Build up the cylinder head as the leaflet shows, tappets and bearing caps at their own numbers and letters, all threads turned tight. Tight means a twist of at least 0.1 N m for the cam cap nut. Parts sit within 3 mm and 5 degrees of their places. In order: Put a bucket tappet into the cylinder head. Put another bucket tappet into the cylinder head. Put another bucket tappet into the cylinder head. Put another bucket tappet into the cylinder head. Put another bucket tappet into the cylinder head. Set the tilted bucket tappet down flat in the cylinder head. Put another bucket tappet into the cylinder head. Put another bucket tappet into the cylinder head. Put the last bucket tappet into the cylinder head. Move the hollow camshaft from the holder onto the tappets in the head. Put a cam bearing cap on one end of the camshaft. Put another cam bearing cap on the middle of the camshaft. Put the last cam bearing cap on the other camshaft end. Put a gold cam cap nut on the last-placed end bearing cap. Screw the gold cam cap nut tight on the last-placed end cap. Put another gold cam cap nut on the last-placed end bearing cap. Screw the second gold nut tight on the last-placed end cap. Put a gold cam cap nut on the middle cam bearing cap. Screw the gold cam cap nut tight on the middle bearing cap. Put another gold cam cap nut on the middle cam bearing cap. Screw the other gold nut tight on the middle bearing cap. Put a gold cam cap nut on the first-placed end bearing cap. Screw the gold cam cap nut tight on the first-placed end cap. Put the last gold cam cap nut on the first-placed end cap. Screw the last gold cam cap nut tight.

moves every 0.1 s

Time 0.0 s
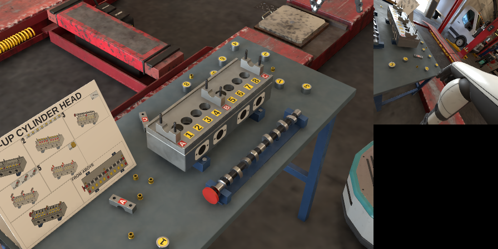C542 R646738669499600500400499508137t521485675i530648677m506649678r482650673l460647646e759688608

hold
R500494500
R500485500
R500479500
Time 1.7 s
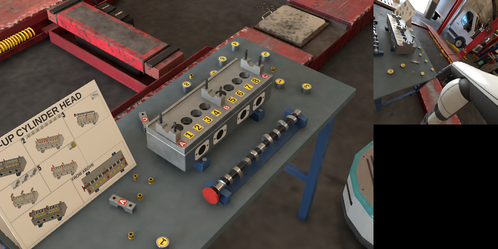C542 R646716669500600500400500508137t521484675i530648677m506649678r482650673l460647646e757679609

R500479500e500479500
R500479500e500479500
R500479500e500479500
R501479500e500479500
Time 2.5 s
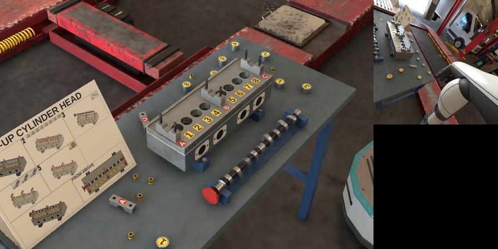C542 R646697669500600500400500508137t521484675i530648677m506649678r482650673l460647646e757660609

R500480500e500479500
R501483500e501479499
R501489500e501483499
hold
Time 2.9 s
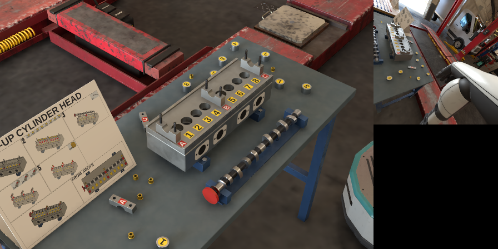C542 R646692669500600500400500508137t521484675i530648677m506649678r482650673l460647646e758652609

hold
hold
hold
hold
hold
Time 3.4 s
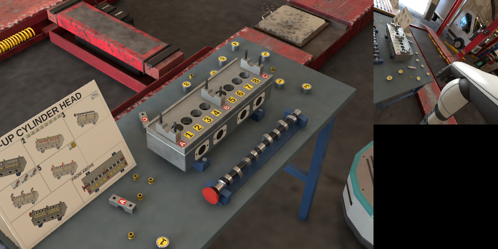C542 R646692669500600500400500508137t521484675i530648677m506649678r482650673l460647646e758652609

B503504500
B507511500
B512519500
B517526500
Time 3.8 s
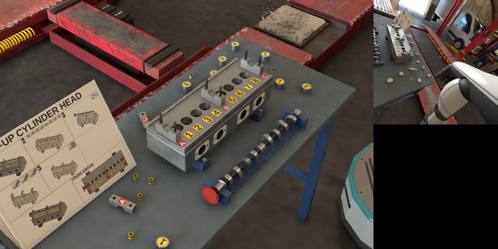C542 R643692665499600499400499508137t521484675i530648677m506649678r482650673l460647646e755652605

B521532500
B525538500
B528544500
B531549500
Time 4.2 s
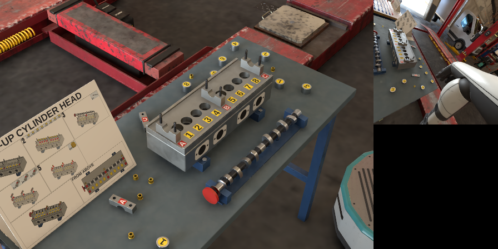C542 R629692647499600499400499508137t521484675i530648677m506649678r482650673l460647646e743652590

B533552500
B536555500
B538558500
B538559500
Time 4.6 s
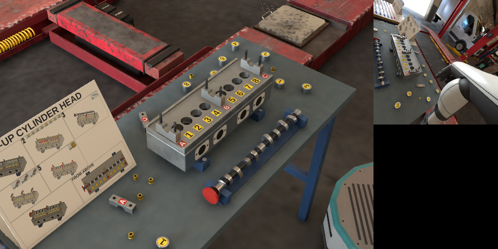C542 R612692624499600500400500508137t521484675i530648677m506649678r482650673l460647646e726652567

B538559500
B538559501
B537557501
B535555500
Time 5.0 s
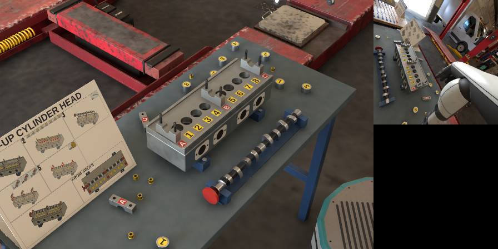C542 R596692602500600500400500508137t521484675i530648677m506649678r482650673l460647646e708652543

B533551500
B530546500
B527541500
B524537500
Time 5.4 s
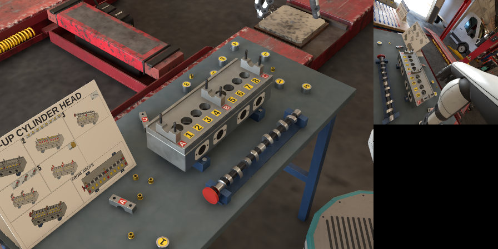C542 R579692581500600500400500508137t521484675i530648677m506649678r482650673l460647646e693652524

B520531500
B515523500
B510516500
B506509500
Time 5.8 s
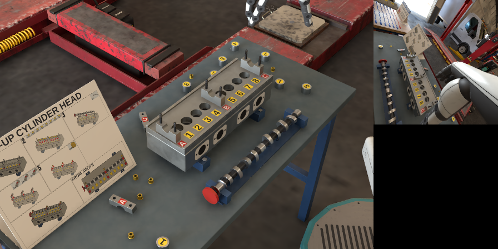C542 R573692573500600500400500508137t521484675i530648677m506649678r482650673l460647646e685652513

hold
hold
hold
hold
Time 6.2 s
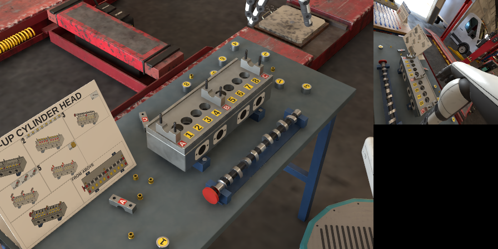C542 R573692572500600500400500508137t521484675i530648677m506649678r482650673l460647646e685652513

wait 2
Ri501500500r500491501l500499501
Ri502500500m502500500r500454496l502475509
Ri503500500m503500500r502415462l507432500
Rr503428433l510414462
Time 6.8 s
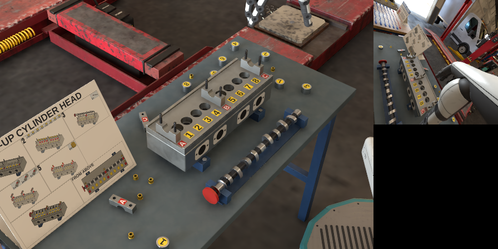C542 R573692572500600500400500508137t521485675i531648677m507649678r482613671l462628654e685652513

Rr503464436l506445435
Rr501493468l501484448
Rr501499492l500500480
Rr500501493l501500492
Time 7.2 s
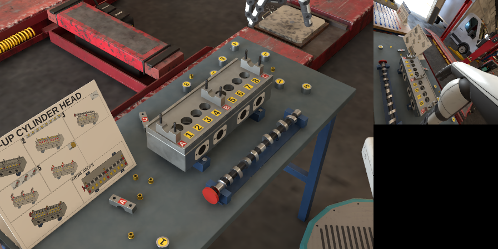C542 R573692572500600500400500508137t521484675i533648677m509649678r486556600l469555590e685652513

R501501503t500505501i501492501m500495500l501500495
R501505510500498500500t500510501i501487501m500489500
R502510517500497500500t500512501i500487500m500488500
R502516522500496500500t500513500i500489500m500488500
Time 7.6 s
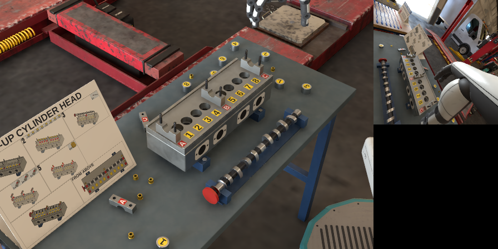C542 R573694576500600500400500506121t522495677i534635678m508639678r486557594l470555585e683651514

R503521525500496500500t500512500i500488500m500488500
R503525528500496500500t500512500i500488500m500488500
R503528531500495500500t500513500i500488500m500488500
R504530532500495500500t500512500i500488500m501488500
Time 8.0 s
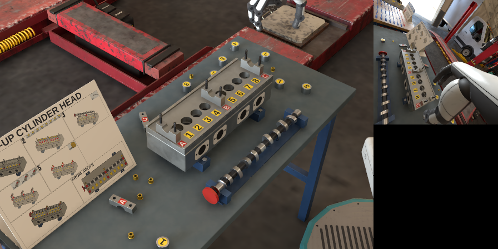C542 R574704588500600500400499499089t522511677i534619678m508623678r486557594l470555585e677651519

R504531532500495500500t500510500i500488500m501488500
R504531532500495500500t500510500i500488500m500488500
R503532532500495500500t500510500i500495500m500488500
R503532532501495501500t500509500i500496500m500495500
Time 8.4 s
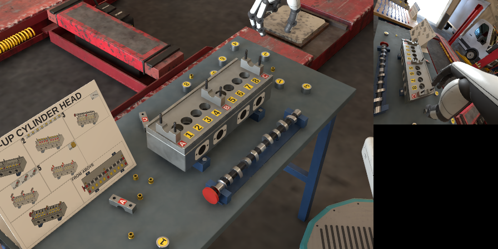C542 R575718602500600499400499491060t522524677i534605678m509607678r486557594l470555585e670653529

R504531532501495501500t500502500m500497500
R504531532501495500500t500502500
R503532532500495500500t500502499i500498499m500496499r500500499l500500499
R503532531500495500500t500501500i500500499m500499500r500500499l501500500
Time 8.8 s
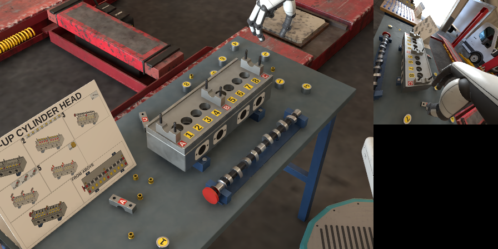C542 R577730615499600499401499484054t522528677i534603678m509604678r486557594l470555585e664656542

R504532532501495500500t500501500i500501500r500500501
R504531531501495501500r500500501
R504531531501495501500
R503532531501495500500
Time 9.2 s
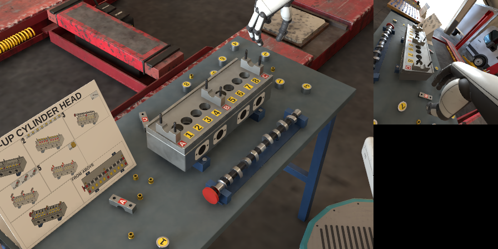C542 R578746631499600499403498475052t522530676i534603678m509603678r486557594l470555585e658663556

R503532531501495500500
R503532531500495500500
R504531531501495501500
R504530530501495501500
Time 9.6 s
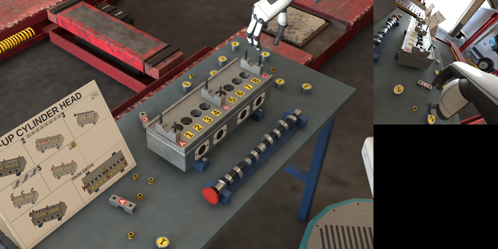C542 R579758643499600499405499468052t522530676i534603678m509603678r486557594l470555585e653674570

R503528527501495500500
R502527525501496500500
R502523522501497500500
R502518517501497501500
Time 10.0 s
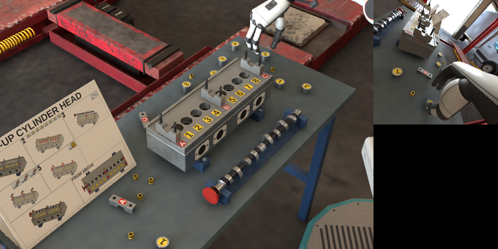C542 R581772656499600499408498461052t522530676i534603678m509603678r486557594l470555585e650687582

R502512511
R502506505
hold
hold
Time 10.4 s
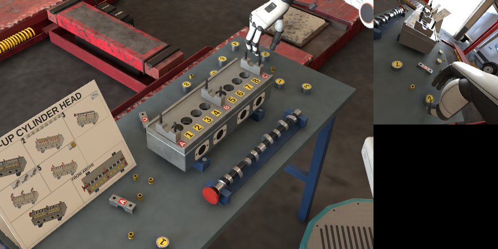C542 R581776659498600499409498460052t522530676i534603678m509603678r486557594l470555585e650692585

hold
hold
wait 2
R501498498
hold
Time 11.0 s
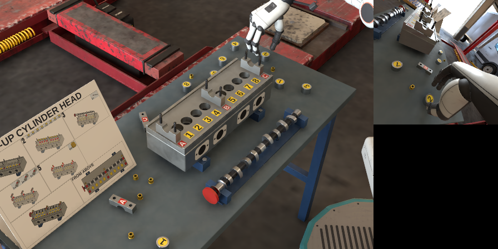C542 R581776659498600500409498460052t522530676i534603678m509603678r486557594l470555585e650691585

hold
hold
R504505499t500502500i500499500m500498500
R507511500500500499500t500504500i500496500m500495500
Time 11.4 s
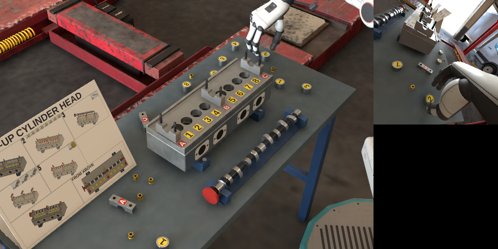C542 R581776659498600500409498460052t522530676i534603678m509603678r486557594l470555585e650691585

R506514500t500504500m500495500
R503512499t500504500i500496500m500495500
R502509499t500503500i500496500m500495500
R501507499t499503500i500496500m500495500
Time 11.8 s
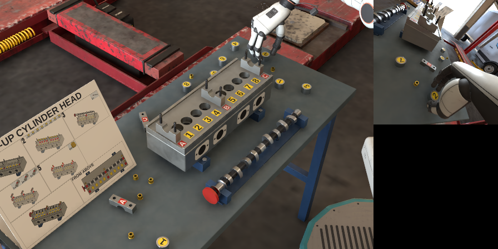C542 R583782659499600499409499460041t522535676i534599678m509596678r486557594l470555585e650692585

Rt499503500i500496500m500495500
Rt500504500i500496500m500495500
Rt500504500i500496500m500495500
Rt500499500i500496500m500499500
